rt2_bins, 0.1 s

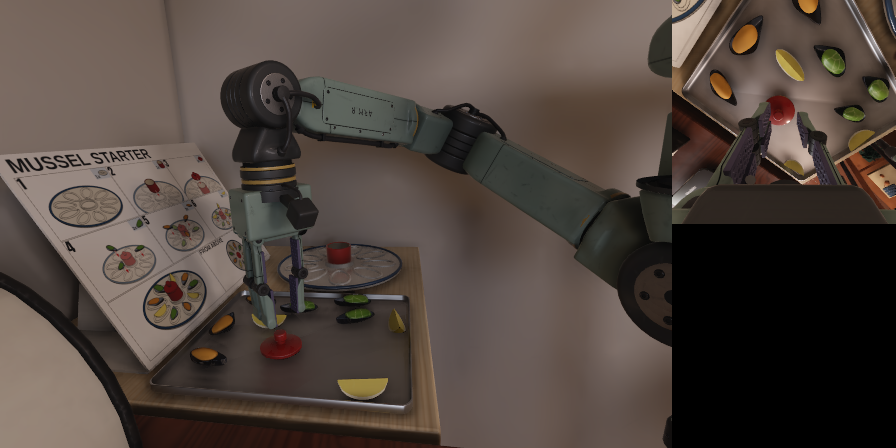R 681 4 66, 0 0 -100, -70 -72 0, 34. Base. Camera 527 411 270, 18 -95 -24, -98 -18 -5

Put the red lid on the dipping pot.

0 128 130 127 128 128 128 183 128 128 128
